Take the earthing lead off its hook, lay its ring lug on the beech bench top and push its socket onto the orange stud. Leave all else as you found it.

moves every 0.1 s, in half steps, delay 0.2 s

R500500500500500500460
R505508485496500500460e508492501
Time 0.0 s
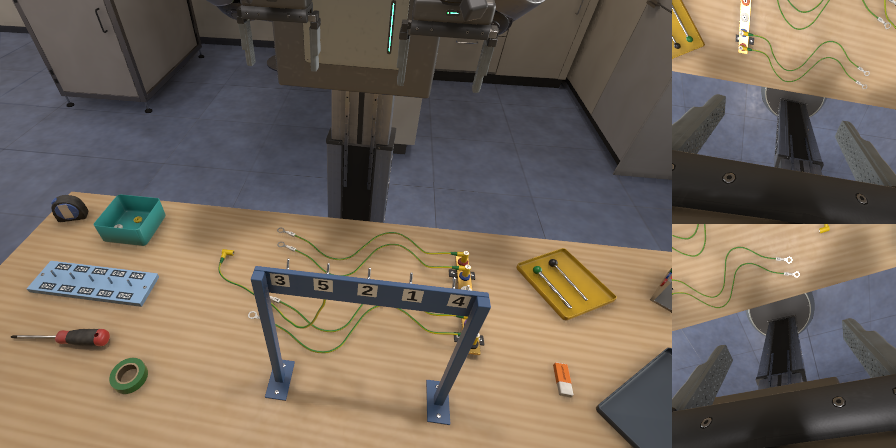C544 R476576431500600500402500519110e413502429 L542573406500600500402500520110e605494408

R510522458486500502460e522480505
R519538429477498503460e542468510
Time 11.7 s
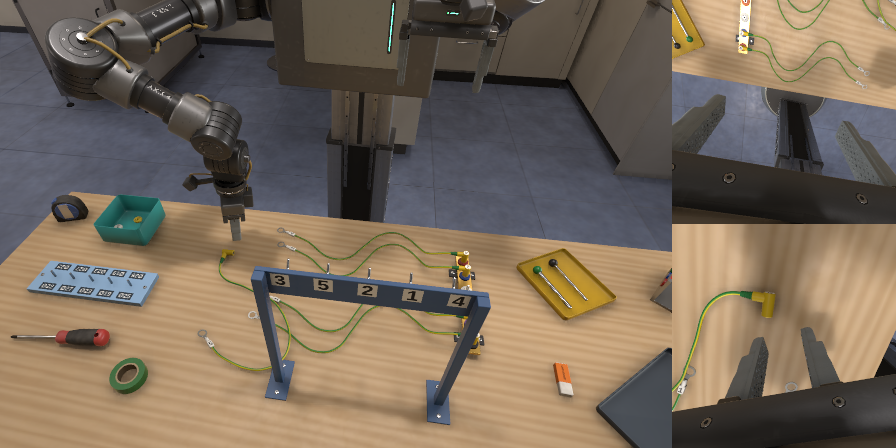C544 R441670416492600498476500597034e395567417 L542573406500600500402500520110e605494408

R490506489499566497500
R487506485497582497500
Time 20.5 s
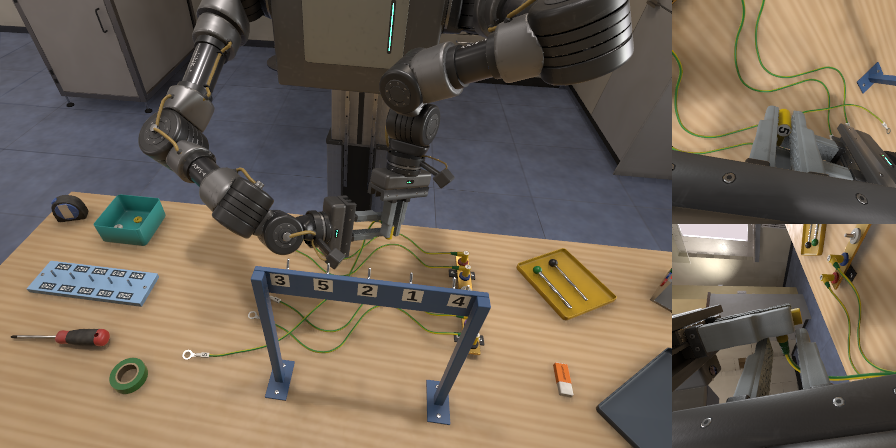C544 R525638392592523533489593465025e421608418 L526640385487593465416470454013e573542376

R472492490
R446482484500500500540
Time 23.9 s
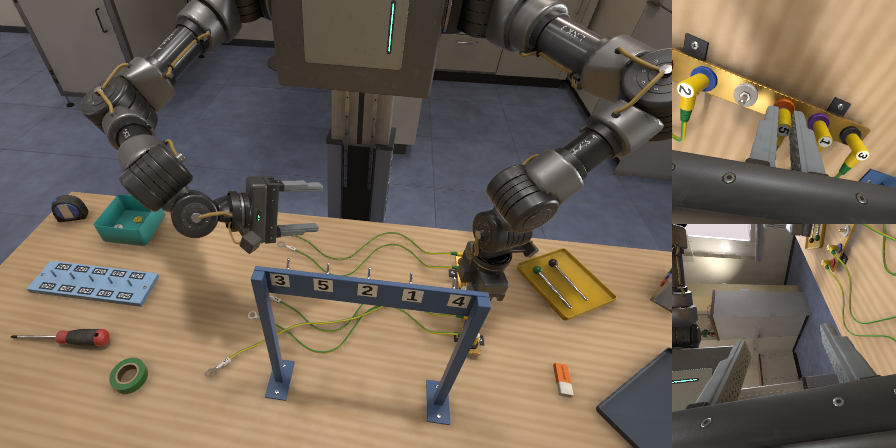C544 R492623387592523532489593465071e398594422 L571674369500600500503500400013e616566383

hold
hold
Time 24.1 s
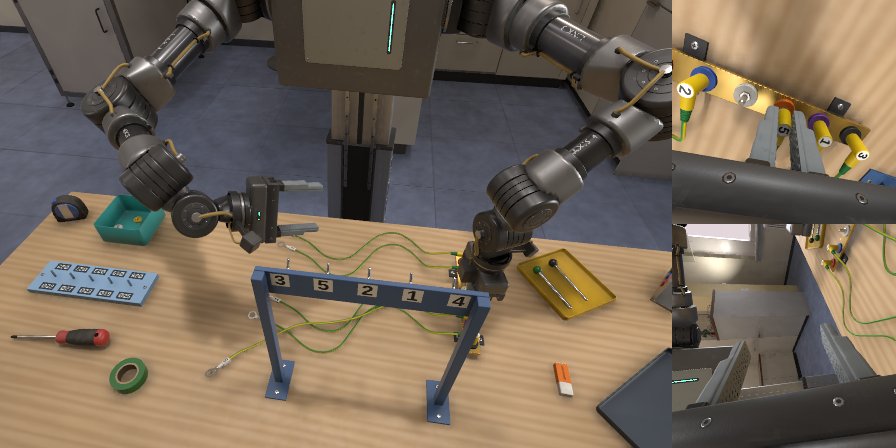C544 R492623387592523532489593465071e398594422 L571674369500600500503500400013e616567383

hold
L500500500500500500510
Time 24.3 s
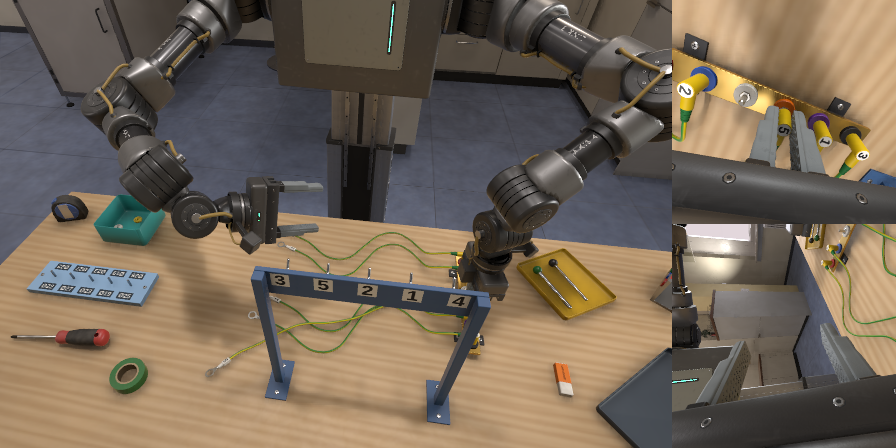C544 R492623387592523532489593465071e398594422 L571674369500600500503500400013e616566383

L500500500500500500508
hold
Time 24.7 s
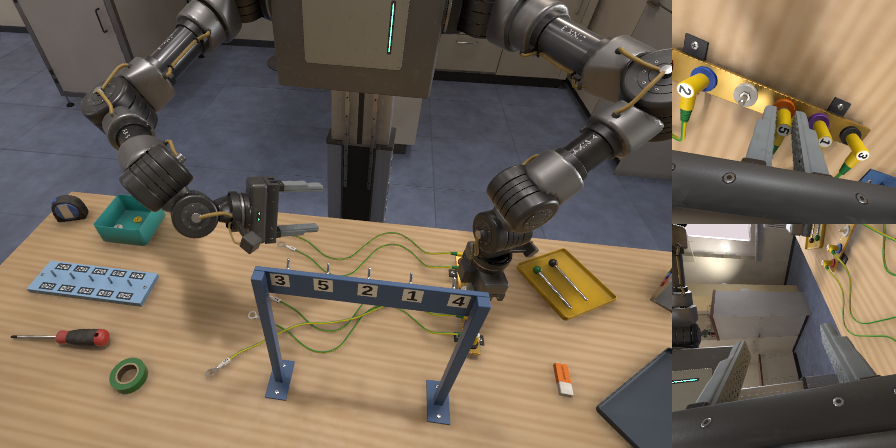C544 R492623387592523532489593465071e398594422 L571674369500600500503500400017e616566383

L499490502
L498478504
L499468502
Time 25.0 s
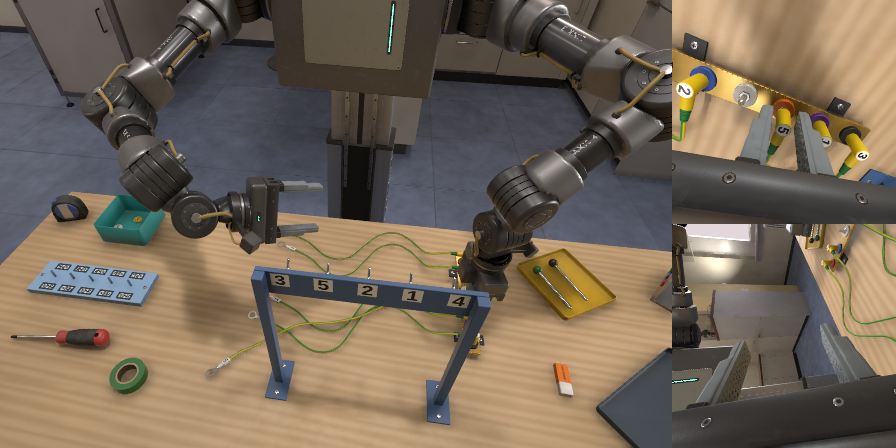C544 R492623387592523532489593465071e398594422 L571674369500600500503500400023e616566383

L499464502
L498474499
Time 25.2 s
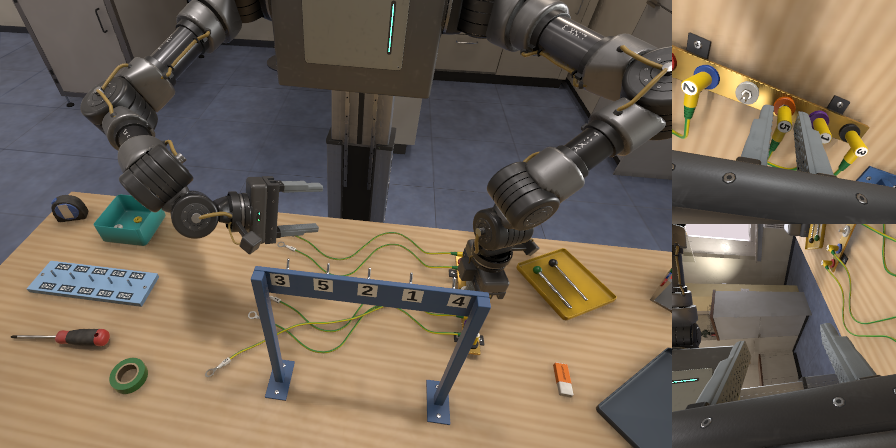C544 R492623387592523532489593465071e398594422 L570672369500600500503500400021e617565383

L498488499
hold
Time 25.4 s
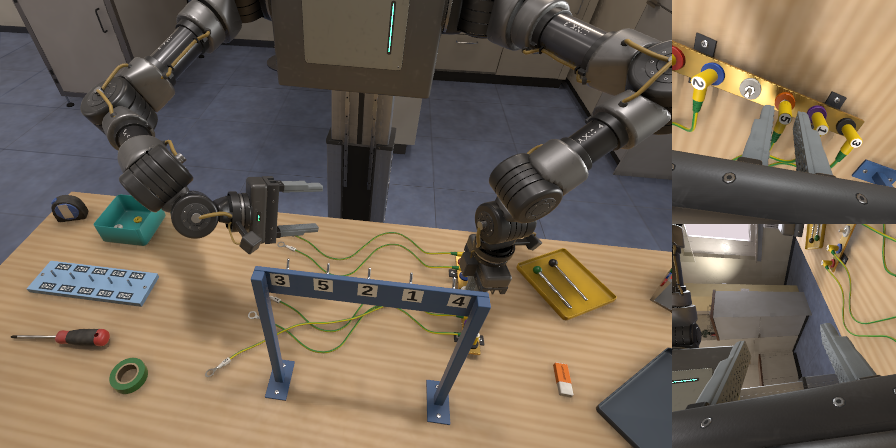C544 R492623387592523532489593465071e398594422 L571669369500600500503500400021e618563384

hold
L500500500500500500479
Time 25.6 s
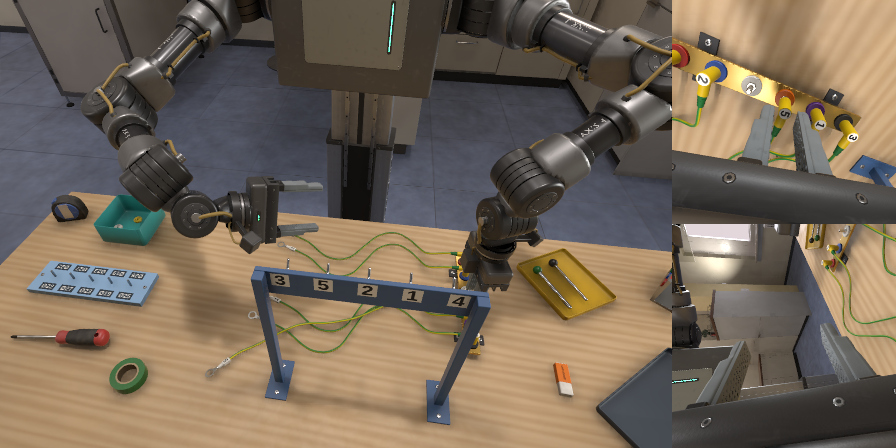C544 R492623387592523532489593465071e398594422 L570667369500600500503500400021e618562384

hold
hold
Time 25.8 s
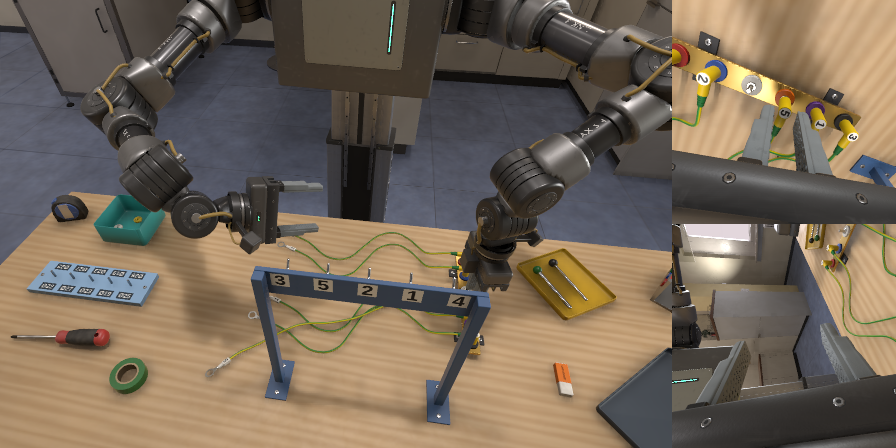C544 R492623387592523532489593465071e398594422 L570667369500600500503500400021e618562384

hold
L499502502
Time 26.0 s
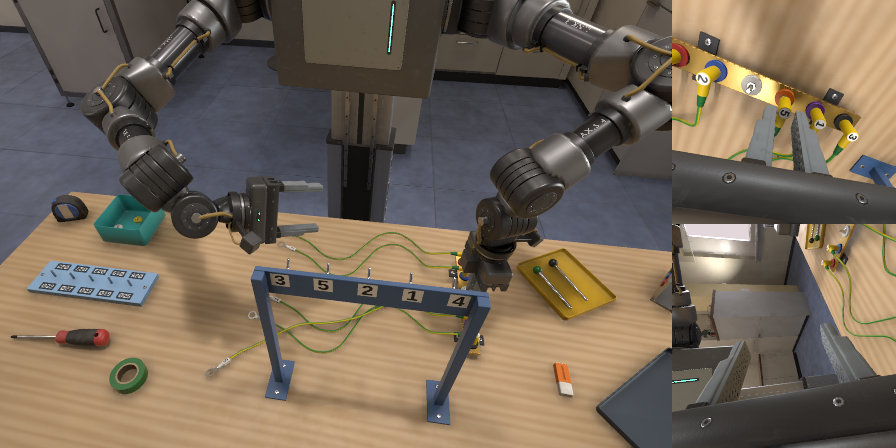C544 R492623387592523532489593465071e398594422 L570667369500600500503500400010e618562384

L499508502
L500514500
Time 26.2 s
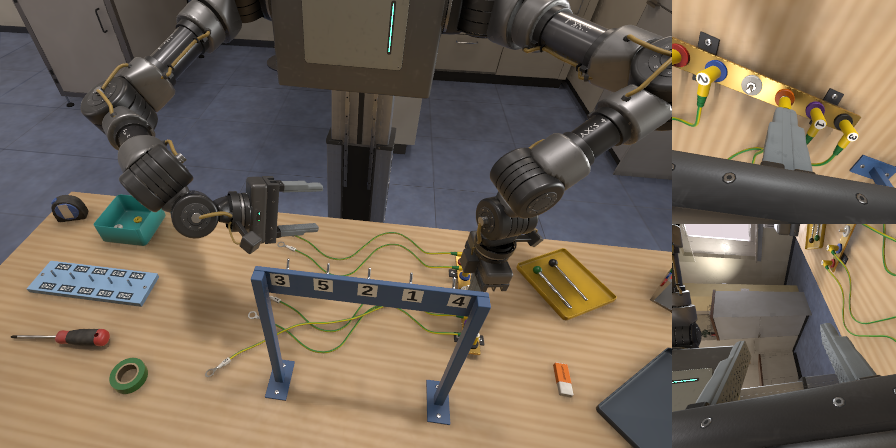C544 R492623387592523532489593465071e398594422 L570667369500600500503500400000e618562384

L502516501
L500516500
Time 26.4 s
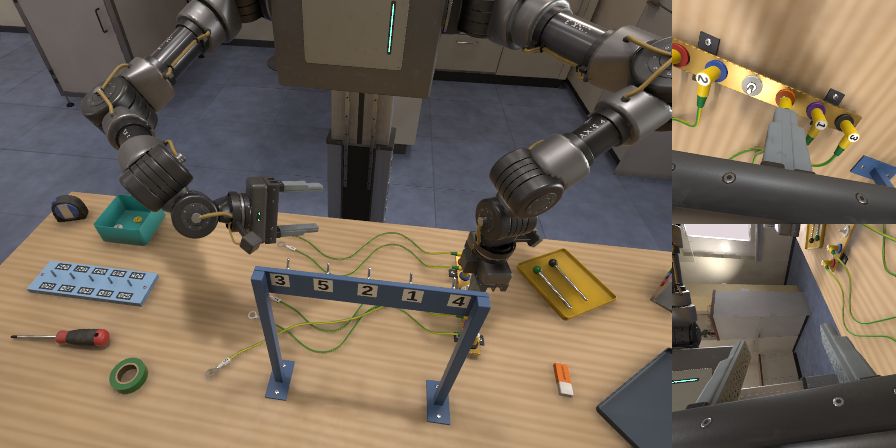C544 R492623387592523532489593465071e398594422 L570668369500600500503500400000e617562384

L500518500
L500522500
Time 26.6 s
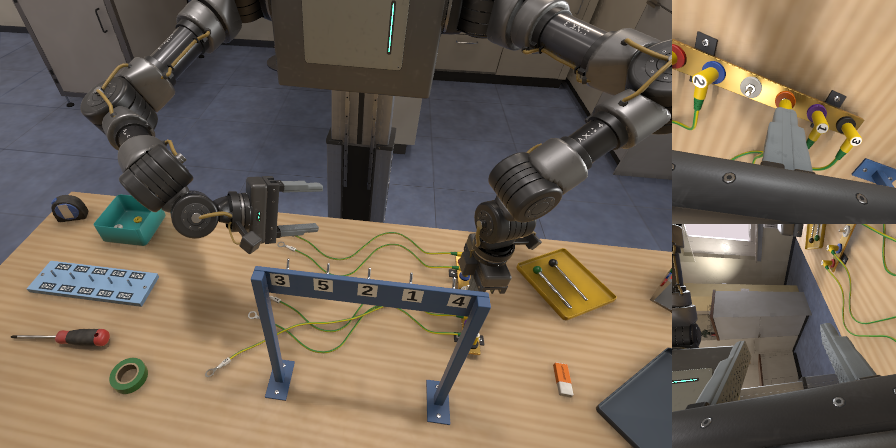C544 R492623387592523532489593465071e398594422 L570669369500600500503500400000e617563383

L502522501
hold
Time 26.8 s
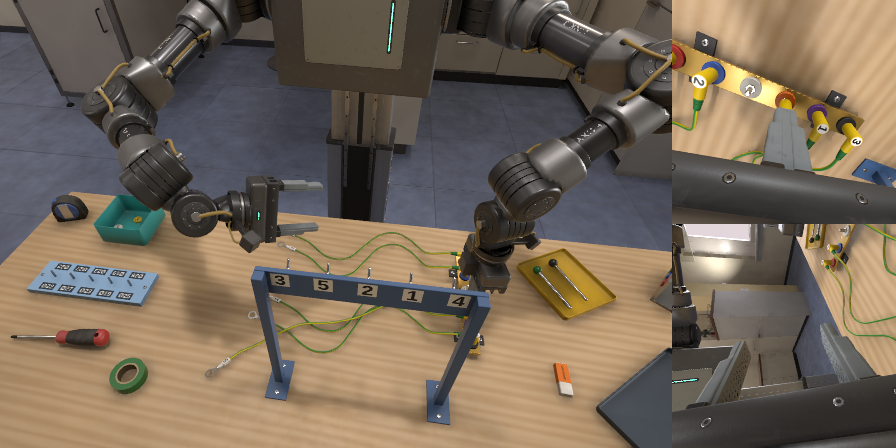C544 R492623388592523532489593465071e398594422 L570669369500600500503500400000e617564383

hold
hold
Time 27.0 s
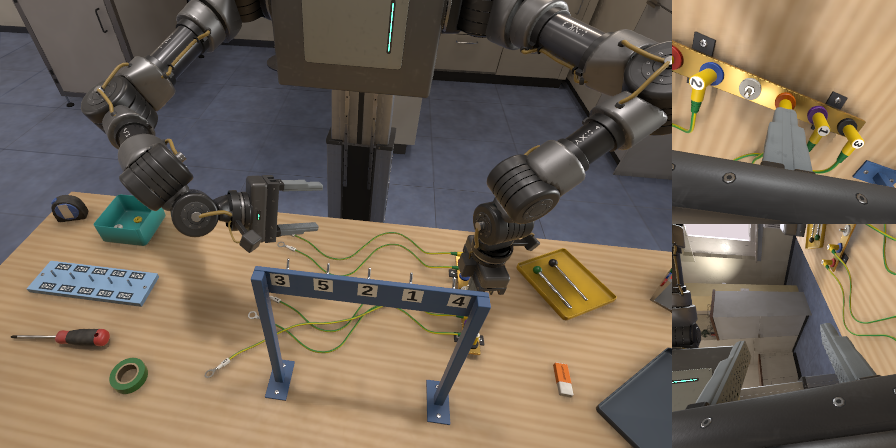C544 R492623388592523532489593465071e398594422 L570670369500600499503499400000e617564383

L500490500
L500462500502500501540
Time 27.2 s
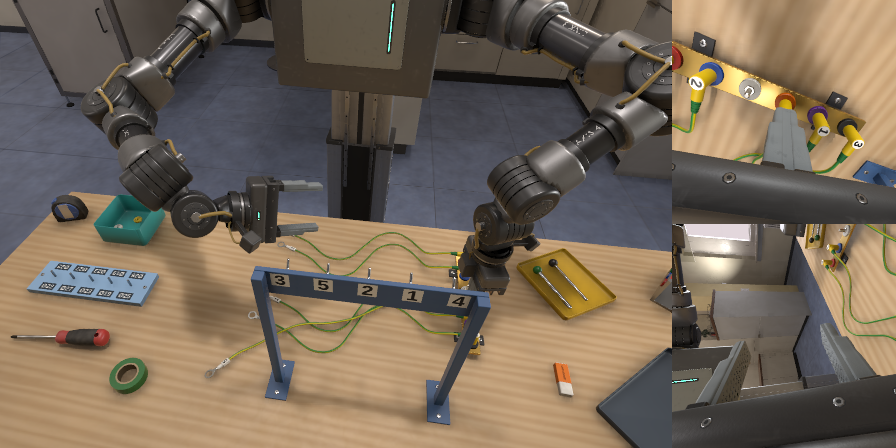C544 R492623388592523532489593465071e398594422 L570670369500600500503499400000e617564383

L501426498500500500540
L501402503500500500540e517430510
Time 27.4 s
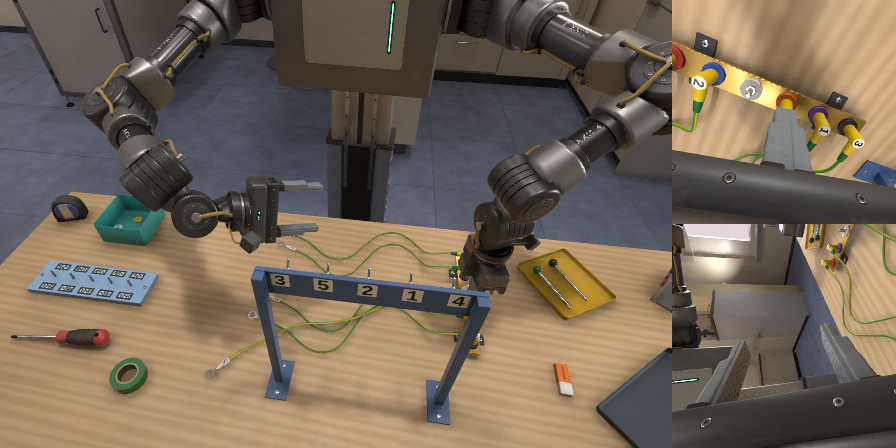C544 R492623387592523532489593465071e398594422 L570669369500600500503500400000e617564383

L499390502500500500540
L499390502500500500540
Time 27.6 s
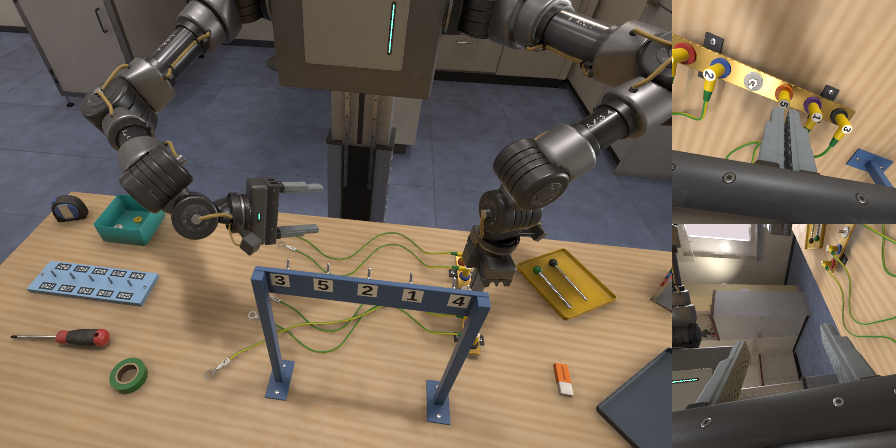C544 R492623387592523532489593465071e398594422 L570663369500600500503500400003e619560384

L500412500501500498538
L501436498
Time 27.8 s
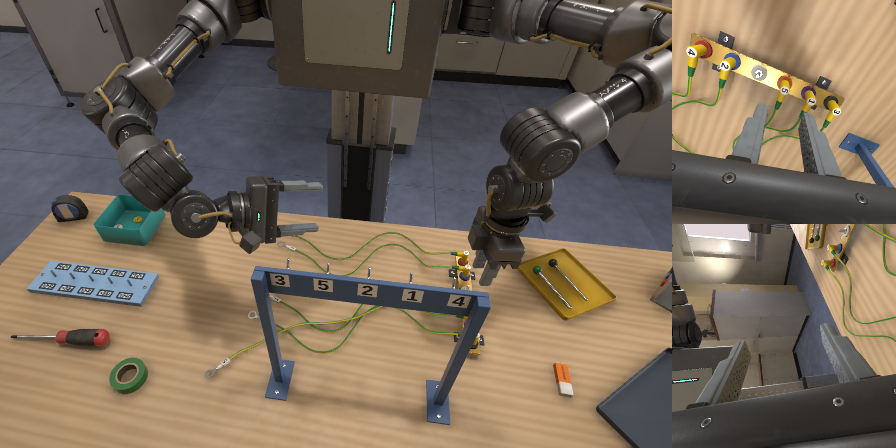C544 R492623387592523532489593465071e398594422 L570649369500600500503500400039e620552385

L501466498
hold
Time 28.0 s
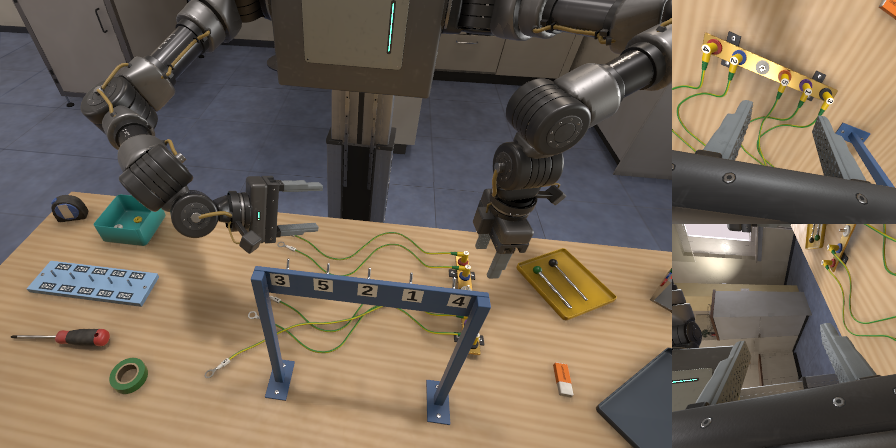C544 R492623387592523532489593465071e398594422 L570640369500600499503499400068e622545387

hold
hold
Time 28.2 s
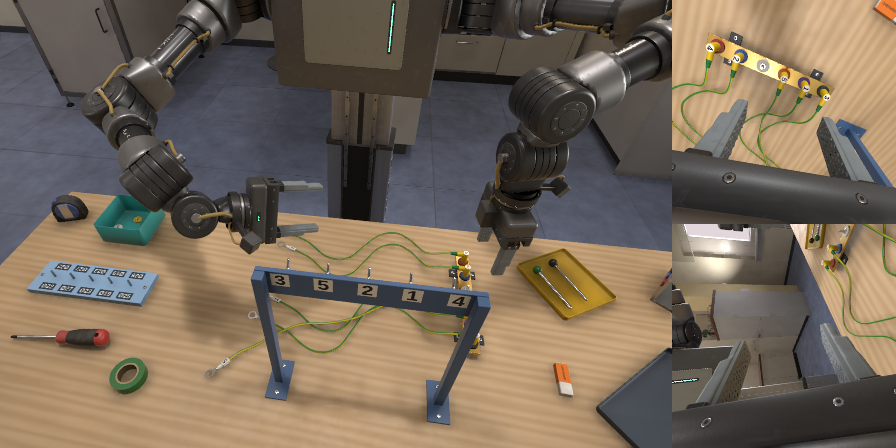C544 R492623387592523532489593465071e398594422 L570637369500600500503500400070e622543388

hold
hold
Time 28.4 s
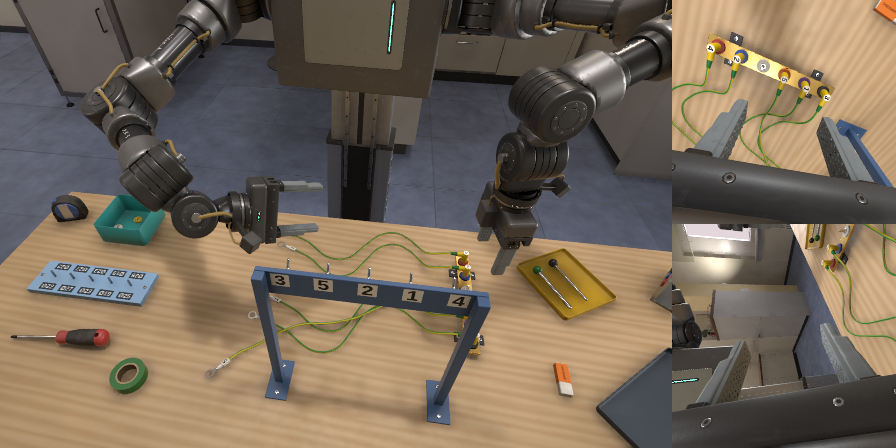C544 R492623387592523532489593465071e398594422 L570637369500600500503500400070e622543388

hold
hold
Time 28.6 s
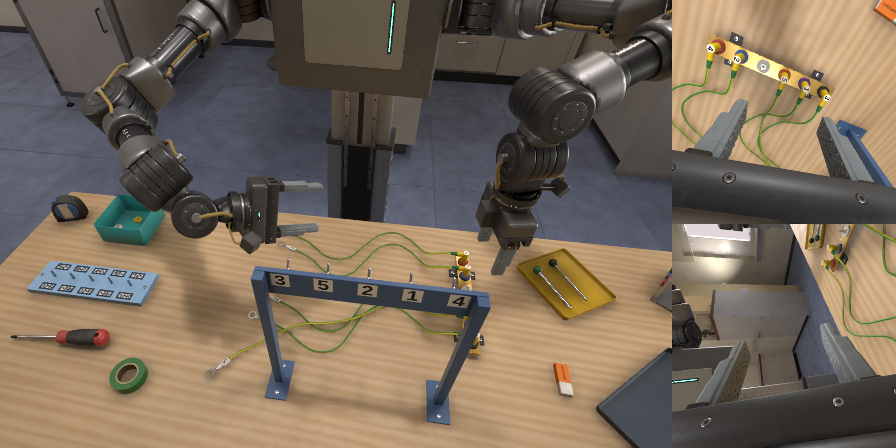C544 R492623387592523532489593465071e398594422 L570637369501600500503500400070e622543388

hold
hold
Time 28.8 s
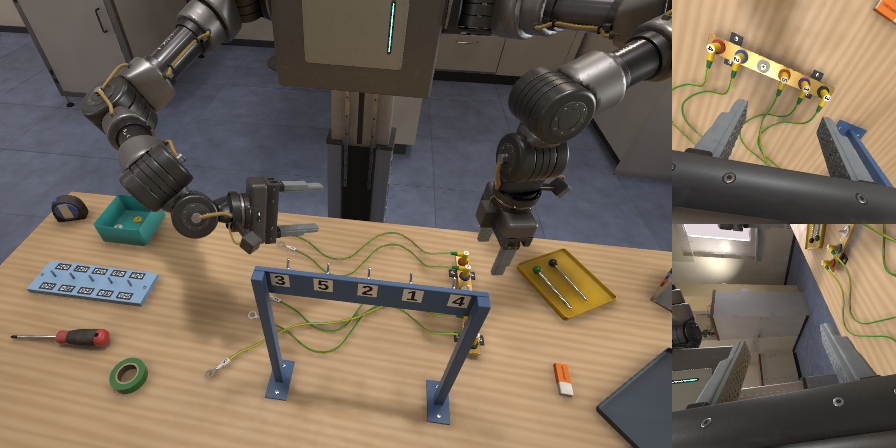C544 R492623387592523532489593465071e398594422 L570637369501600500503500400070e622543388

hold
hold
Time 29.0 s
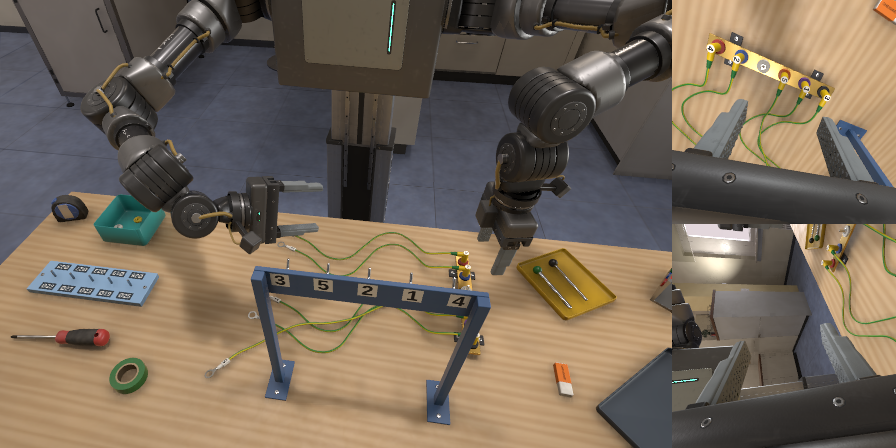C544 R492623387592523532489593465071e398594422 L570637369501600500503500400070e622543388

done
